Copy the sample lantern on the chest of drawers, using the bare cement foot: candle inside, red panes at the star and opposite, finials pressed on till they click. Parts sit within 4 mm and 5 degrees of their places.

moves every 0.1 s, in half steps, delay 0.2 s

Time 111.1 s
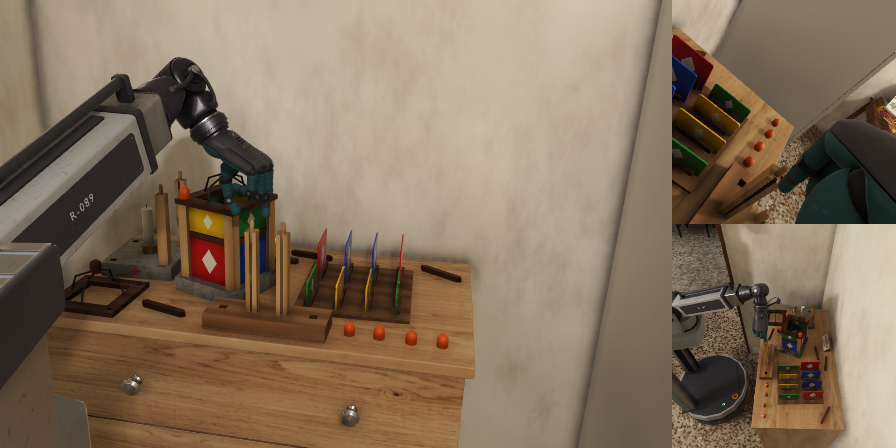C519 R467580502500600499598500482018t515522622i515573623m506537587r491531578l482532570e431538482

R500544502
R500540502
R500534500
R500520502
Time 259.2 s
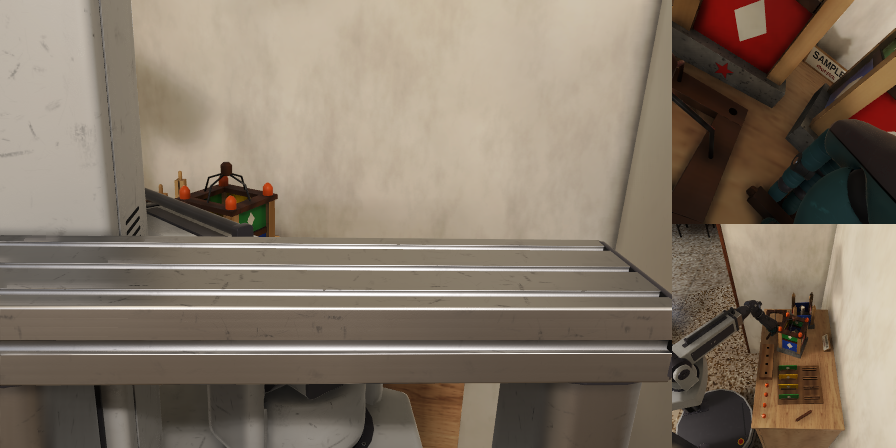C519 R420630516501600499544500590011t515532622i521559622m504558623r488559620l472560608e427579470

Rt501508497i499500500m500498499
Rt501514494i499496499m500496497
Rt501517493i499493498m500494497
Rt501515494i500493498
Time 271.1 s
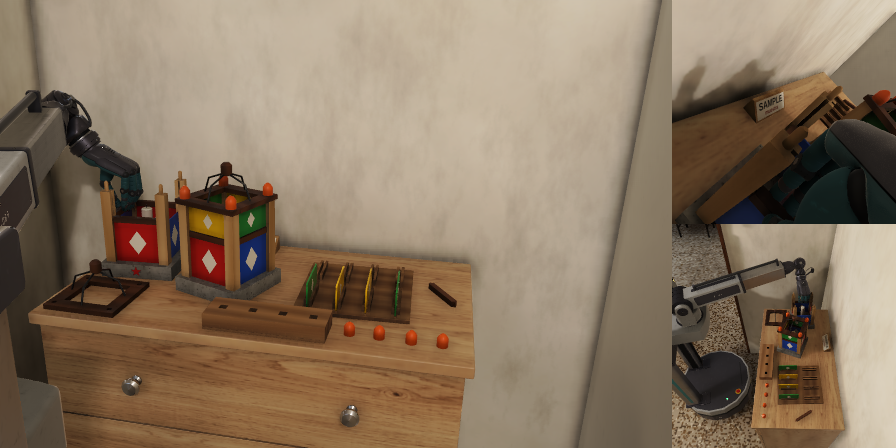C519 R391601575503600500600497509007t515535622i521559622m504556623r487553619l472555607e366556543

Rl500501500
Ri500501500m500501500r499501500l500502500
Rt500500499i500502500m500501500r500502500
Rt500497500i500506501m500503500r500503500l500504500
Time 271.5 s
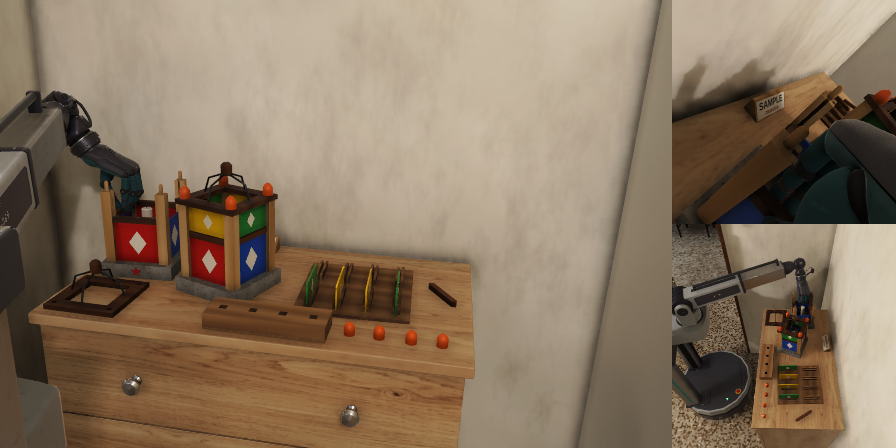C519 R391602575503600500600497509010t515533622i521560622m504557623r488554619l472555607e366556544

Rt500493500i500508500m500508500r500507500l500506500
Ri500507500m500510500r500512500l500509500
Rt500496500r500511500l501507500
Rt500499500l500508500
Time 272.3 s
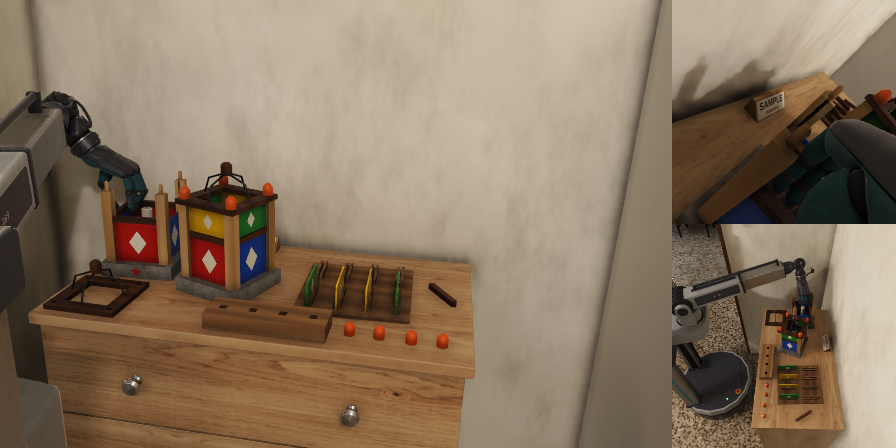C519 R391602575503600500600497509027t515527622i521570623m504568623r487568619l472569608e366556544

R502448500
R502446502
R502448502
R502446502
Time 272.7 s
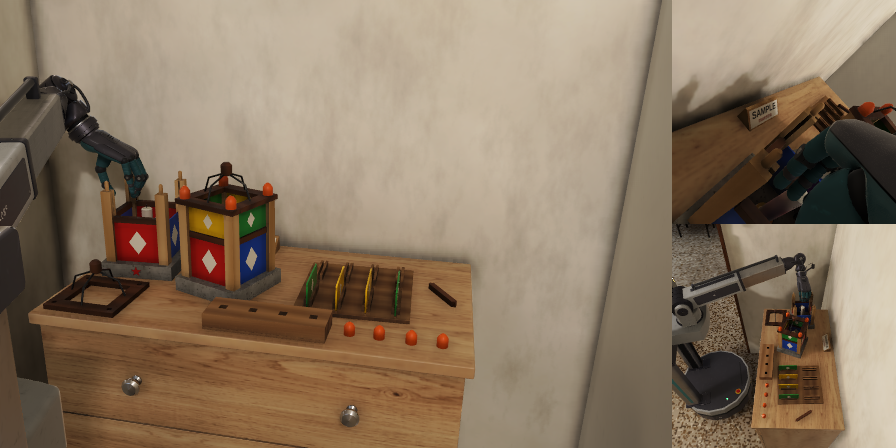C519 R391593575503600500600497509036t515522622i521573623m504573623r487573619l472575608e366548544

R504448501
R521450503500498500500
R543458505498496500500
R574470507498494500500
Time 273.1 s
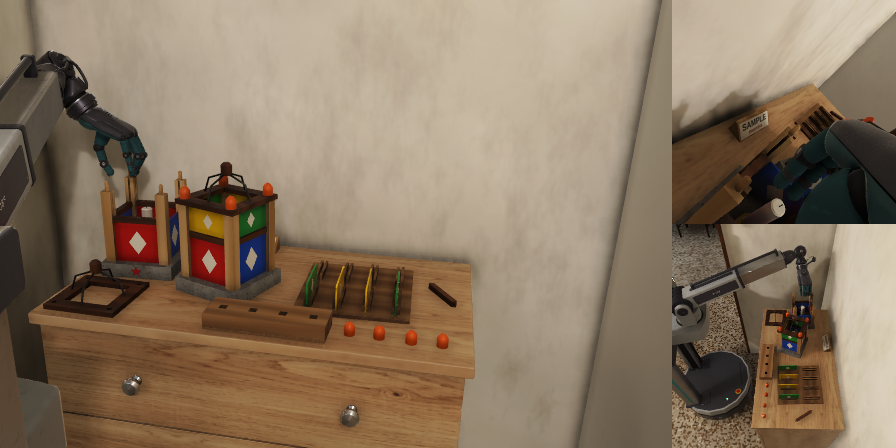C519 R391581575503600500600497509036t515522622i521573623m504573623r487573619l472575608e366538544

R599484509500492500500
R609496508500492500500
R611502505500492500500
R610506501500492500500
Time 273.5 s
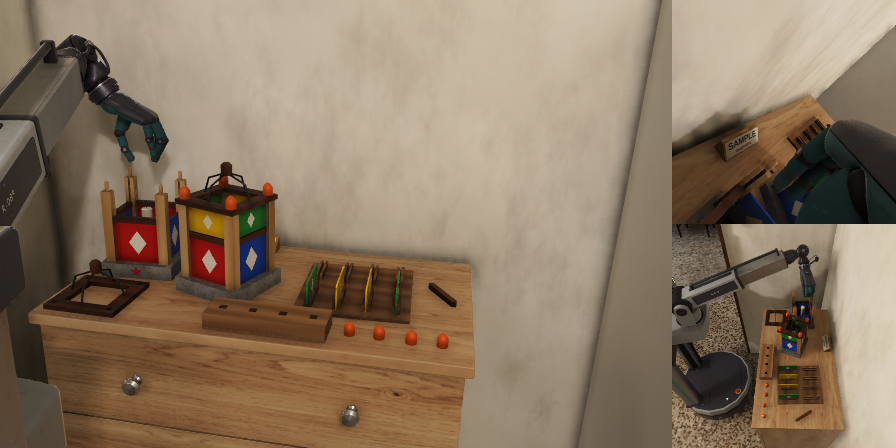C519 R405575576503600500599498514036t515522622i521573623m504573623r487573619l472575608e378532545

R609508497500492500500
R608512493500492500500
R608514491500492500500
R606518490500492500500
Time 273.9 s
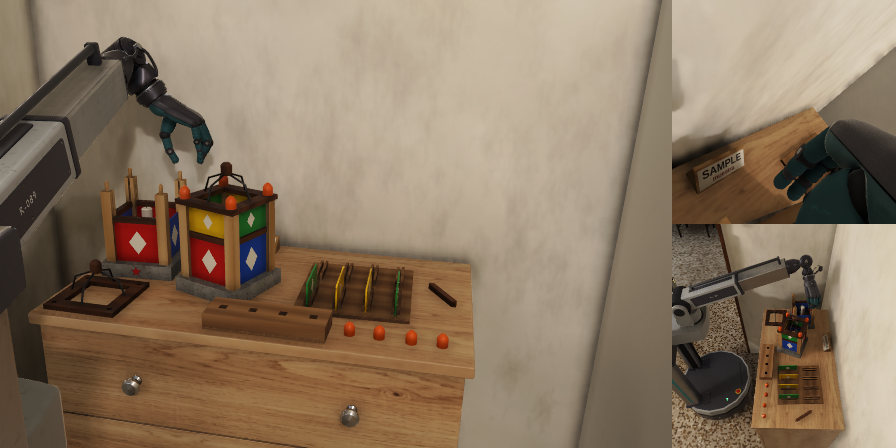C519 R428576576502600499598499520036t515522622i521573623m504573623r487573619l472575608e399533544

R605520488500492500500
R605524484500492500500
R604526480500492500500
R601528476502492500500
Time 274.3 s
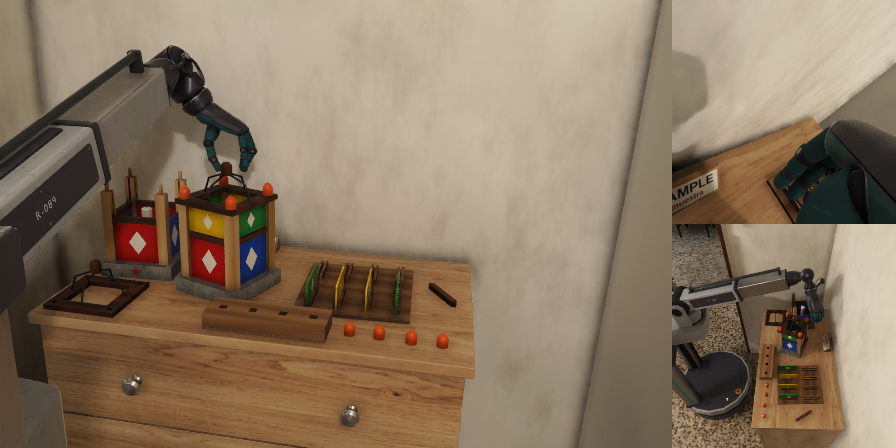C519 R451579574501600499597499526036t515522622i521573623m504573623r487573619l472575608e419536540

R599530475502492498500
R598534471500492498500
R598536471500492500500
R598536471500492500500
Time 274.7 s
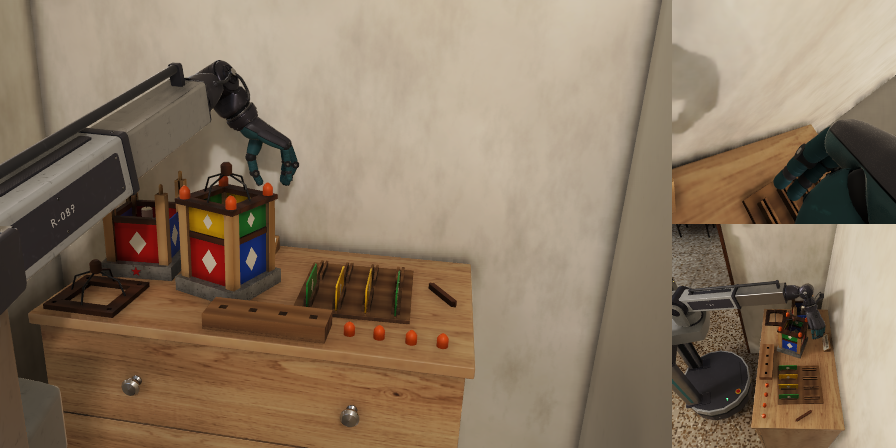C519 R473585569501600499595500532036t515522622i521573623m504573623r487573619l472575608e438541535

R596536469500492500500
R596536467500492500500
R594536468502492500500
R594538469502492500500
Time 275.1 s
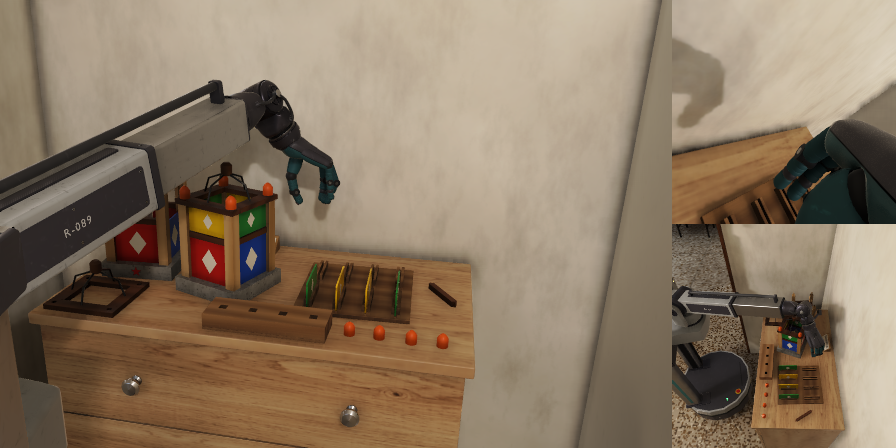C519 R494593563500600499593500538036t515522622i521573623m504573623r487573619l472575608e457548528

R594540468500492500500
R594538468500492498500
R593540466500492498500
R593540466500492500500
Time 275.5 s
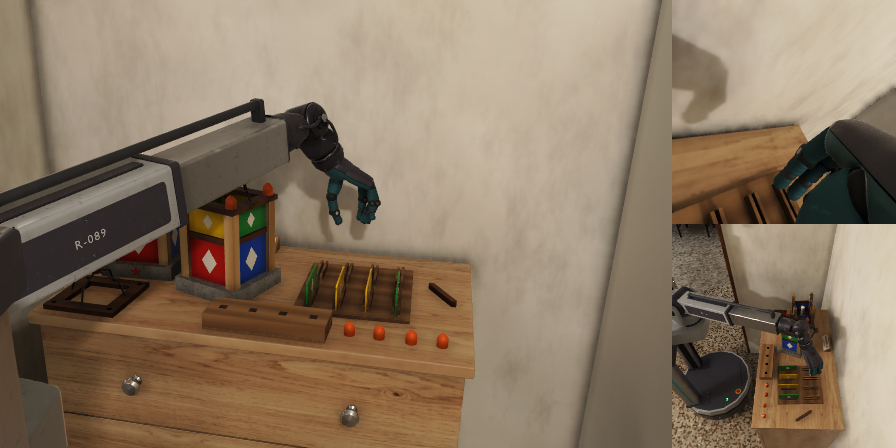C519 R514601556500600499590501543036t515522622i521573623m504573623r487573619l472575608e476554521

R592538466500492500500
R593538466500492498500
R592538466500492498500
R586544467500492500500
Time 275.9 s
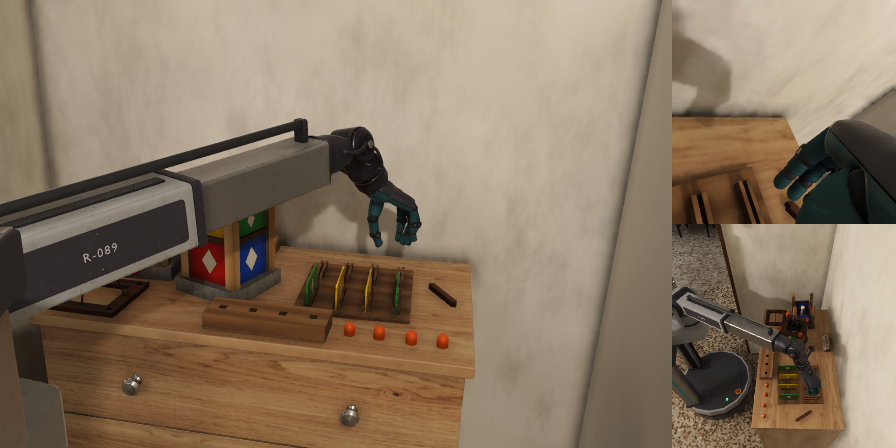C519 R534610548499600499587501549036t515522622i521573623m504573623r487573619l472575608e495562514

R576544471502494500500
R552542481502496498500
R527538491500498498500
R508522499
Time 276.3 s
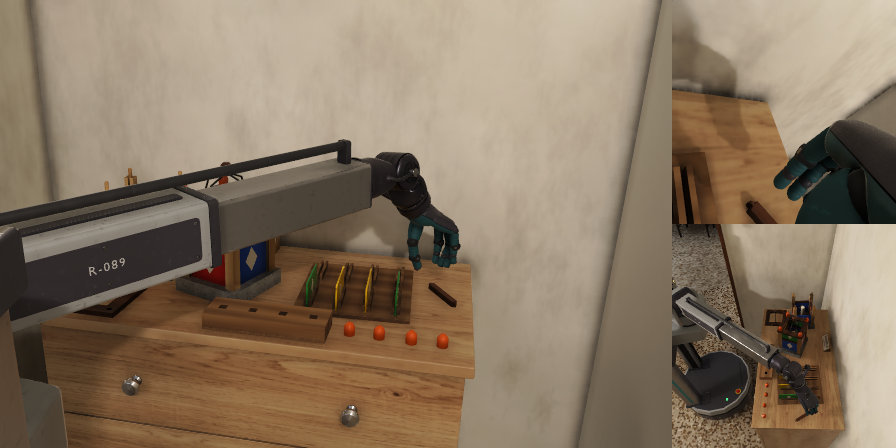C519 R551617542499600499584501554036t515522622i521573623m504573623r487573619l472575608e512569507

hold
hold
hold
hold
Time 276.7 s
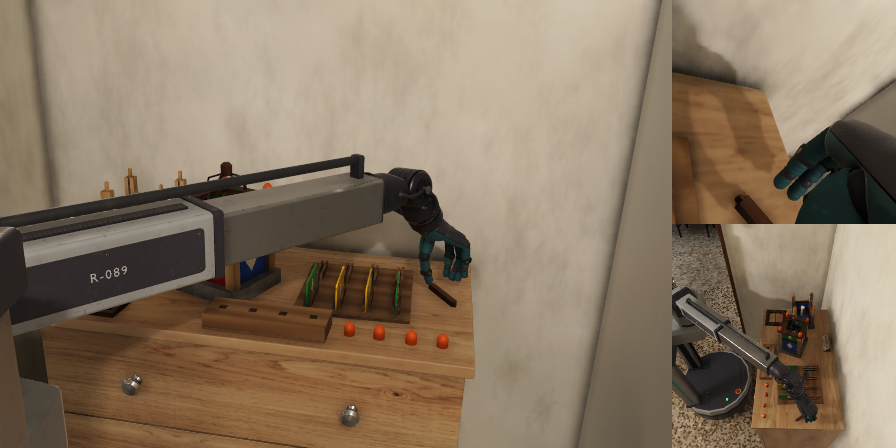C519 R557624540500600499584500555036t515522622i521573623m504573623r487573619l472575608e516574506

hold
R494498503
hold
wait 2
R498514500500498500500t500505500i500498500m500496500r500497500l500497500
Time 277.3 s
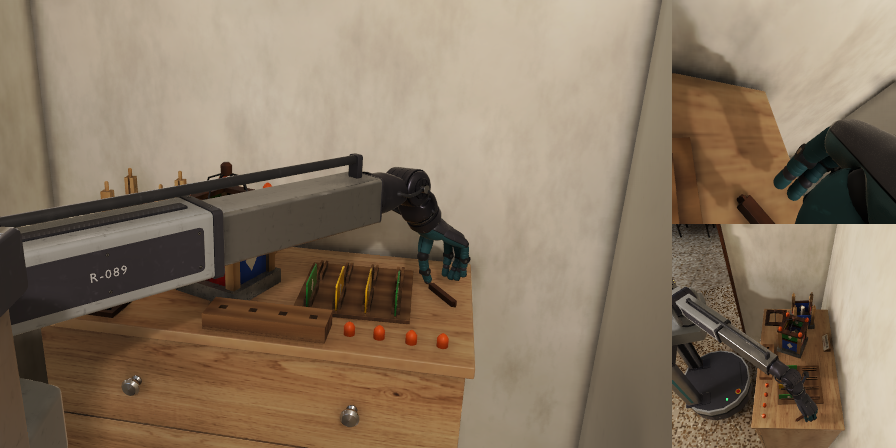C519 R556624540500600499584500555036t515522622i521573623m504573623r487573619l472575608e515574506

R498526500t500506500i500496500m500494500r500496500l500495500
R498530500t500506500r500496500l500495500
R500526502t500505500i500496500m500494500r500496500l500494500
R498516502t500504500i500496500m500494500r500496500l500494500
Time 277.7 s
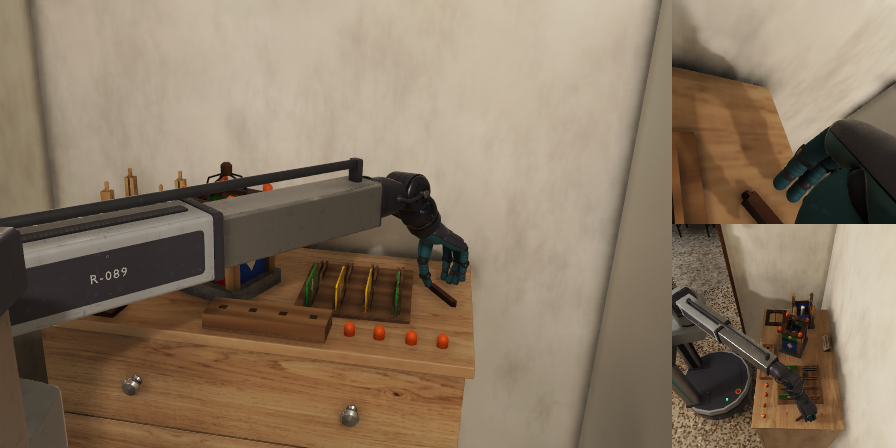C519 R556627540500600499583500555030t515525622i521571623m504570623r487571619l472572608e515576506

Rt500504500i500496500m500494500r500496500l500494500
Rt500504500i500496500m500494500r500496500l500495500
Rt500505500i500496500m500494500r500496500l501496500
Rt500505500i500496500m500494500r500496500l501496500
